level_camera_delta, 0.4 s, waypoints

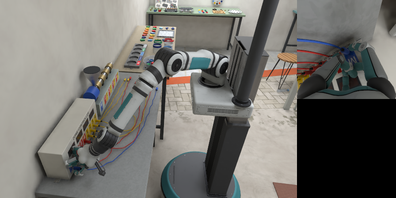R -329 821 659, -66 75 3, -75 -66 3, 38, tips 0 28 100, 21 -7 146, 16 22 107, -17 20 107, -23 -10 142. Base. Camera 872, 0 56 83, 100 0 0

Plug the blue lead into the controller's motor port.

R501503503500500500501t500500501i500500500m500500501r501502501l492500505 B500500500
